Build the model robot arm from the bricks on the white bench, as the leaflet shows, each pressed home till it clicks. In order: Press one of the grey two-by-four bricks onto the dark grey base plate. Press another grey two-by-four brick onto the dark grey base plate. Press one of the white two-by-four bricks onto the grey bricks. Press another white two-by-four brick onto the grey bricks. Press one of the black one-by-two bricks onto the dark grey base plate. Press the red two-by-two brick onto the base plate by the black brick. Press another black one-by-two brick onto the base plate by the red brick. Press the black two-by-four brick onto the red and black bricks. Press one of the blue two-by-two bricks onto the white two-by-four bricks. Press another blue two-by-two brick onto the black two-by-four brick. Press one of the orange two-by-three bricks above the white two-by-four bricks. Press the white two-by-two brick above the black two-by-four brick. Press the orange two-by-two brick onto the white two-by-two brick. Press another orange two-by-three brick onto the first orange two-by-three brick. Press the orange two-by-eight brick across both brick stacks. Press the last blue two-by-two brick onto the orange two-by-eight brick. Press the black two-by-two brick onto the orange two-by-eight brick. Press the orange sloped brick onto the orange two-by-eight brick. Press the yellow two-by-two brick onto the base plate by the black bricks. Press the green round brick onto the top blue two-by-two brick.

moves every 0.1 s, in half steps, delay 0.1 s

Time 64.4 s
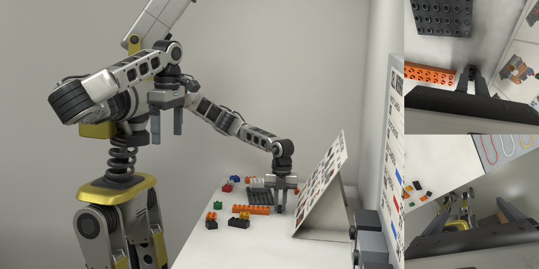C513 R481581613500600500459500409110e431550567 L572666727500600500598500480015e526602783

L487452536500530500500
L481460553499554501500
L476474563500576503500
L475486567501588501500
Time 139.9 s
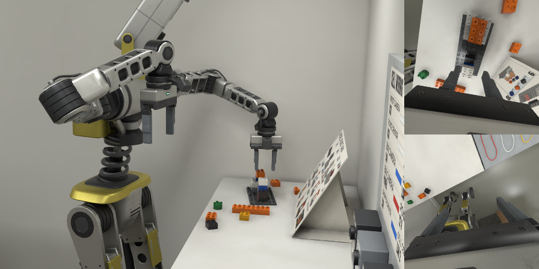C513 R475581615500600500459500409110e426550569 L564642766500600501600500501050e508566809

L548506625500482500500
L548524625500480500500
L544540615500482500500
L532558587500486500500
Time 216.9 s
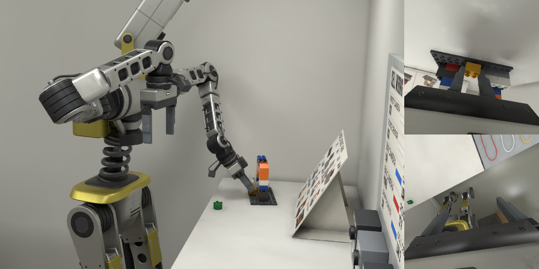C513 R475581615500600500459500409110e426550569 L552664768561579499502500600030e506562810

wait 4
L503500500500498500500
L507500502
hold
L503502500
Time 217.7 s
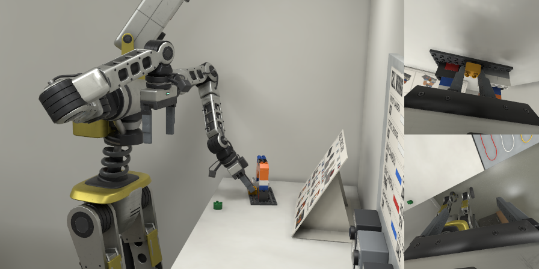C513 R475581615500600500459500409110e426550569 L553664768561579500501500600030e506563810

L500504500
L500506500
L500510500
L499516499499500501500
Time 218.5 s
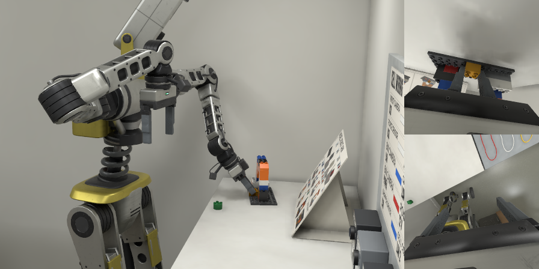C513 R475581615500600500459500409110e426550569 L553666768562579500501500600030e506565810

hold
L500510500500500503500
L500502500500500500500
L500500500
L500500500500500500514
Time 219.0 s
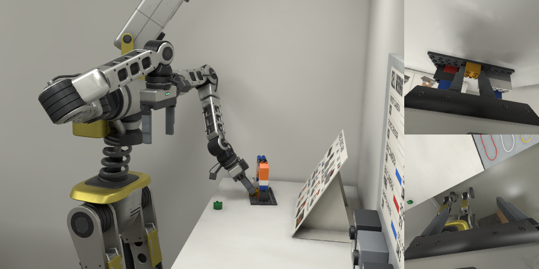C513 R476581615500600500459500409110e426550569 L553666768562579499501500600030e506565810

L500500500500500500509
hold
hold
hold
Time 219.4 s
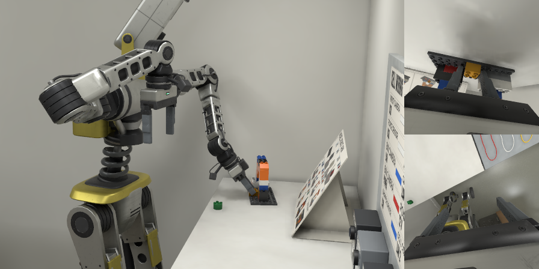C513 R475581615500600500459500409110e426550569 L553666768562579499501500600039e506565810

hold
L500488500
L497474497
L490456490500492506500
L481446479500482511500
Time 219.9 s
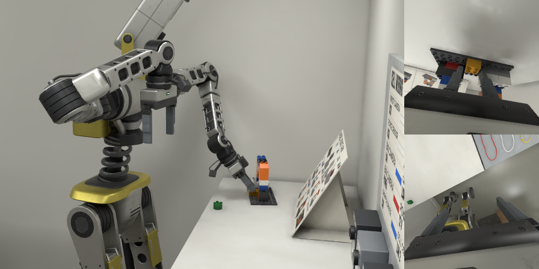C513 R475581615500600500459500409110e426550569 L552660767561580501499500600039e506560810

L460452463496466523500
L440468447493452534510
L424484436489438543500
L416496428481430547500
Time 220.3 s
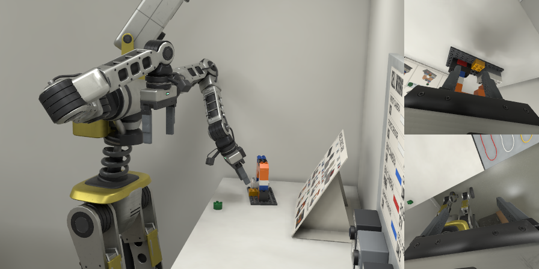C513 R475581615500600500459500409110e426550569 L538652755533593514459501591049e507564810

L415500420474428546500
L417504419472432540500
L428514428475446532500
L443524438479462522500e493562487
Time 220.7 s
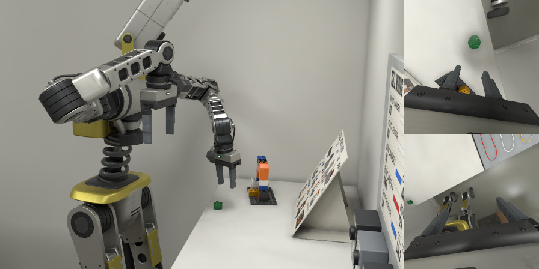C513 R475581615500600500459500409110e426550569 L523653741505600505426500567049e508580807

L463532460488480511500
L481536479
L493530493
L499520499500500500500
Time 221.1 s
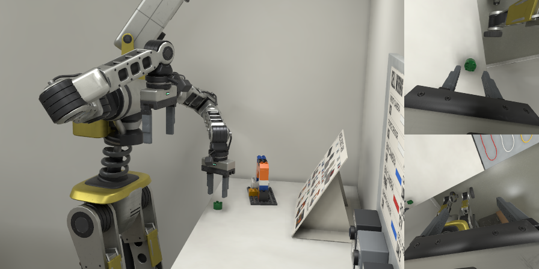C513 R475581615500600500459500409110e426550569 L518661735500600500420500560049e506590805

hold
hold
L500500500
hold
L500504500
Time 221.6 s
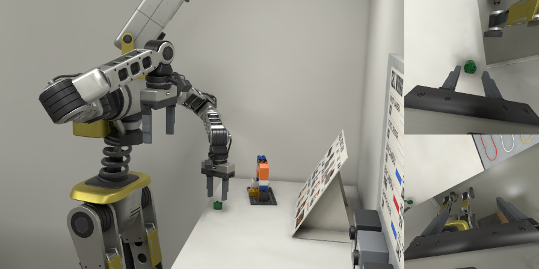C513 R475581615500600500459500409110e426550569 L518661735500600500420500560049e506590805

L503514497
L504526496
L506528497
L501524499
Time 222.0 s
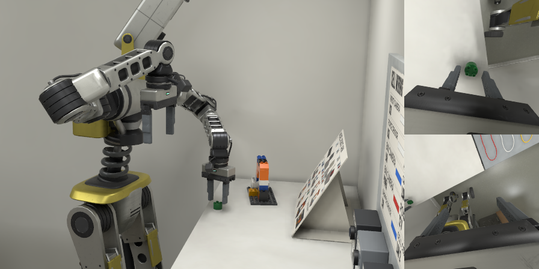C513 R475581615500600500459500409110e426550569 L519666735500600500420500560049e505593804

L500518500
L500512500
hold
hold
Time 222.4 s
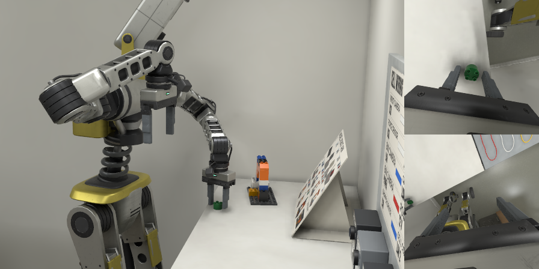C513 R475581615500600500459500409110e426550569 L519669735500600500420500560049e504595803

L500500500500500500470
hold
hold
hold
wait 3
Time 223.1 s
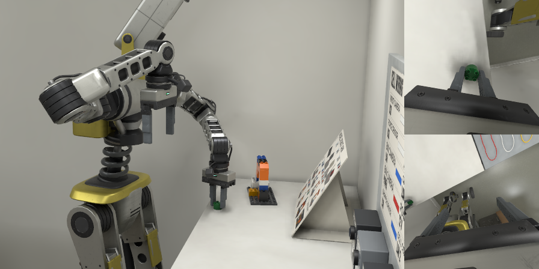C513 R475581615500600500459500409110e426550569 L519669735500600500420500560030e504595803

hold
L500488500
L503474503
L512454513500496500500
L525436526500490500500
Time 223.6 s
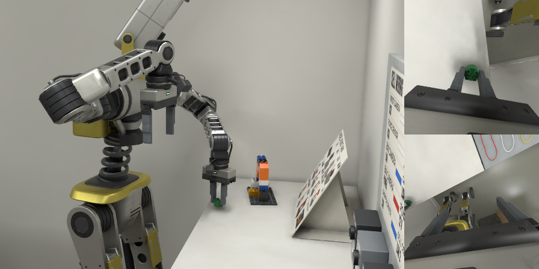C513 R475581615500600500459500409110e426550569 L520661737500600500419500559030e506591805

L544424547500482500500
L559420563500474500500
L568420573500466500500
L574422579500460500500
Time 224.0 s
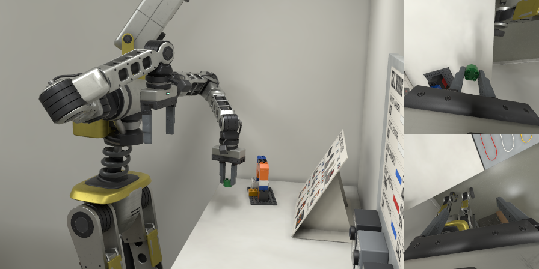C513 R476581615500600500459500409110e426550569 L531646748500600500410500544030e507562810

L576424582500458500500
L576426582500458500500
L576434582500462500500
L573446582500466500500
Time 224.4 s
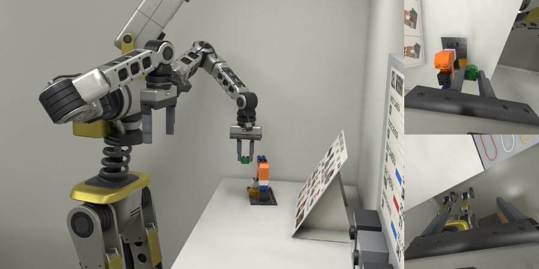C513 R475581615500600500459500409110e426550569 L548631766500600500401500515030e502539808

L565466573501474501500
L554488561501482501500
L537512542
L522526526
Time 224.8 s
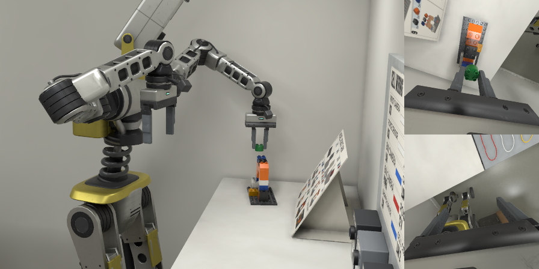C513 R476581615500600500459500409110e426550569 L559627779499600500400499501030e502541808

L510526510
L503518503
L500508500
hold
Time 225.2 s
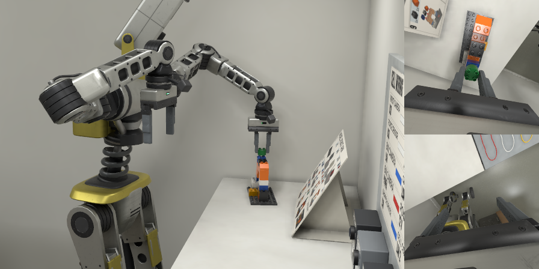C513 R475581615500600500459500409110e426550569 L561631780499600500400499501030e503544809

hold
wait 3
L500504500
L500508500
L500508500
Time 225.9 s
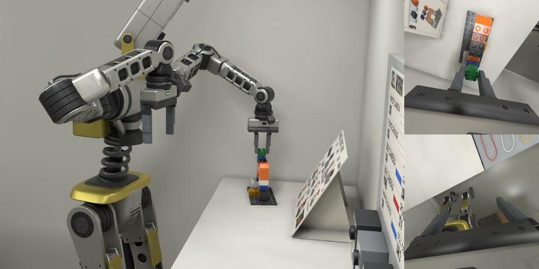C513 R475581615500600500459500409110e426550569 L561632780499600500400499501030e503545809

L500506500
L499510501
L499516501
L499520501
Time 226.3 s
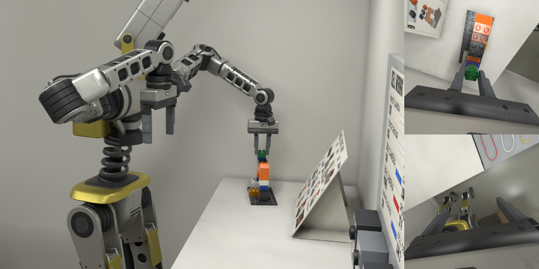C513 R475581615500600500459500409110e426550569 L561633780500600500400500501030e503545809

L499524501
L499522501
hold
hold
L499512501500500500500
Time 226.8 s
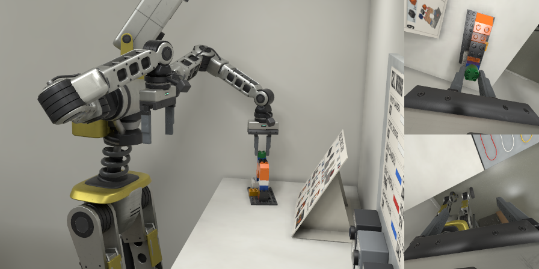C513 R475582615500600500459500409110e426550569 L561634780500600500400500501030e504546809

L500502500
L500500500
L500500500500500500519
hold
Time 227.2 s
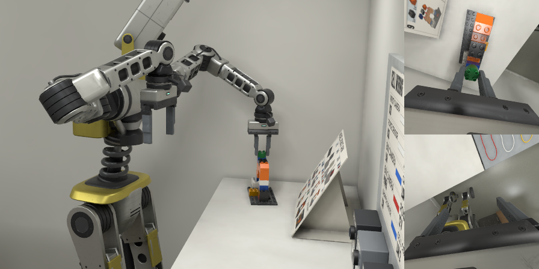C513 R475581615500600500459500409110e426550569 L561634780500600500400500501049e503545809

hold
hold
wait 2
L500490500
L499478496
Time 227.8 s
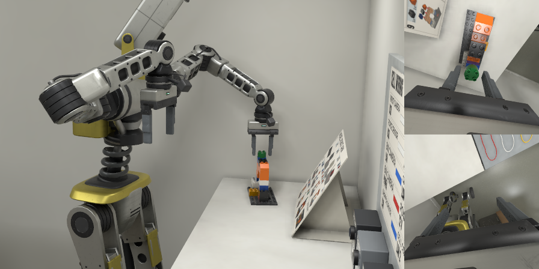C513 R476581615500600500459500409110e426550569 L561632780500600500400500501049e503545809

L493462484
L488452467
L475452438
L466460414
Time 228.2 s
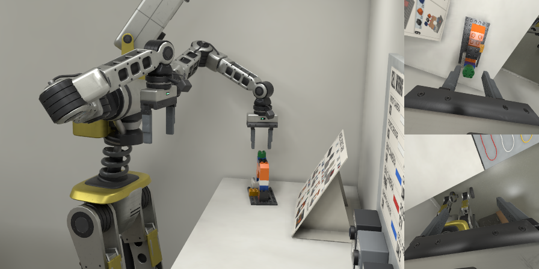C513 R475581615500600500459500409110e426550569 L557623770500600501400500501049e502541808

L461466402
L461472402e524524497
L468478415e528530495
L471484431e529524493
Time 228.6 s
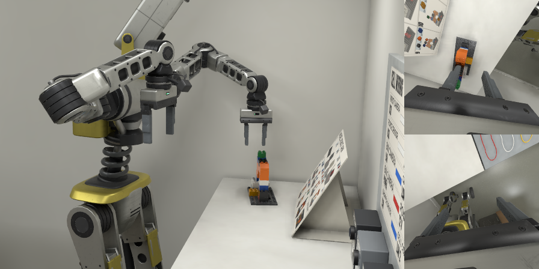C513 R475581615500600500459500409110e426550569 L550617753500600501400500501049e506545807

L479488448
L484490460
L491494470
L494496481
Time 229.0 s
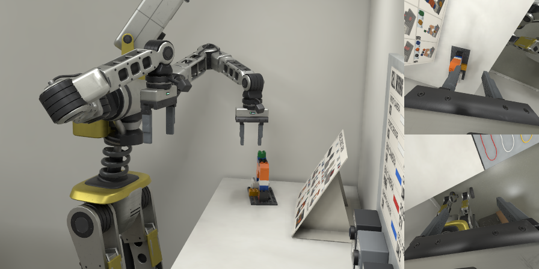C513 R475581615500600500459500409110e426550569 L546615744500600501400500501049e511543804

L497498491
hold
hold
hold
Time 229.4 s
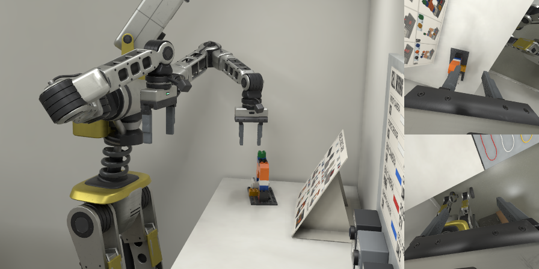C513 R475581615500600500459500409110e426550569 L546615743500600500400500501049e511542803

hold
hold
hold
hold
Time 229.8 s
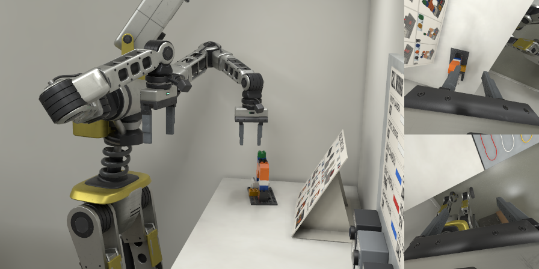C513 R475581615500600500459500409110e426550569 L546615743500600500400500501049e511542803

hold
hold
hold
hold
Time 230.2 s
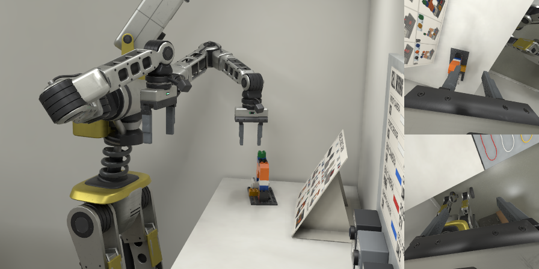C513 R475581615500600500459500409110e426550569 L546615743500600500400500501049e511542803

done
